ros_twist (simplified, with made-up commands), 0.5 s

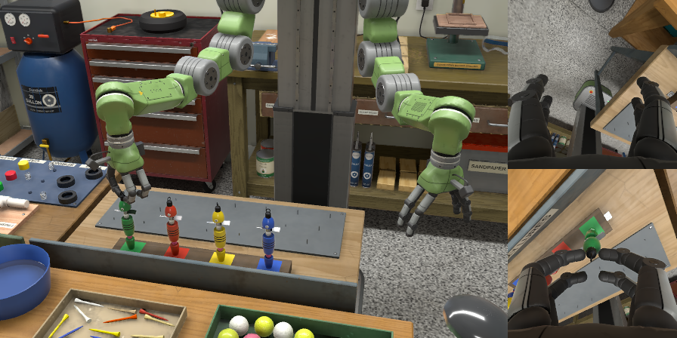R 601 -354 169, 0 0 -100, -58 -82 0, 16, tips 18 -16 131, 18 16 131, -18 16 130, -18 -16 130. L 538 365 162, 0 1 -100, 53 -85 -1, 126, tips 18 74 147, 18 -74 147, -18 -74 147, -18 74 147. Base. Camera 1589 222 871, -84 -22 -50, -24 97 -2

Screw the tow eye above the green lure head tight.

right_twist: {linear: {x: -0.005, y: -0.015, z: -0.001}, angular: {x: 0.00, y: 0.00, z: 0.89}}
right_gripper: {position: 0.016}
right_thumb: {thumb_x: 0.000, thumb_y: 0.000, thumb_z: 0.000}
right_index: {index_x: 0.000, index_y: 0.000, index_z: 0.000}
right_middle: {middle_x: 0.000, middle_y: 0.000, middle_z: 0.000}
right_ring: {ring_x: 0.000, ring_y: 0.000, ring_z: 0.000}
left_twist: {linear: {x: 0.000, y: 0.000, z: 0.000}, angular: {x: 0.00, y: 0.00, z: 0.00}}
left_gripper: {position: 0.126}
left_thumb: {thumb_x: 0.000, thumb_y: 0.000, thumb_z: 0.000}
left_index: {index_x: 0.000, index_y: 0.000, index_z: 0.000}
left_middle: {middle_x: 0.000, middle_y: 0.000, middle_z: 0.000}
left_ring: {ring_x: 0.000, ring_y: 0.000, ring_z: 0.000}
cmd_vel: {linear: {x: 0.000, y: 0.000}, angular: {z: 0.000}}
